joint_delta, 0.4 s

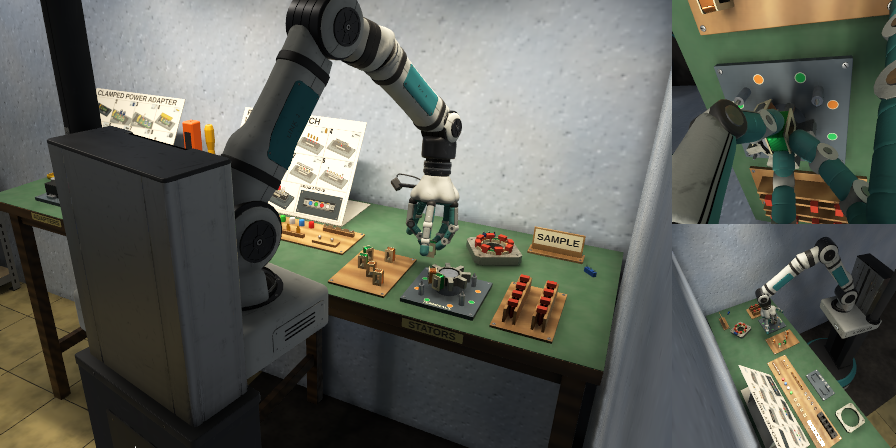R joints 7 27 101 -8 63 48, 543 -88 104, -21 -10 -97, 62 -78 -5, 14, tips 0 -14 146, 100 -32 140, 6 10 144, -11 15 147, -91 -30 145. Torso joints 630. Base. Camera -477 -632 644, 72 57 -40, 62 -78 0

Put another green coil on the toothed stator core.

R576604341538580662486t499511494i501500500m496498497r509485490l500500500 B500500500
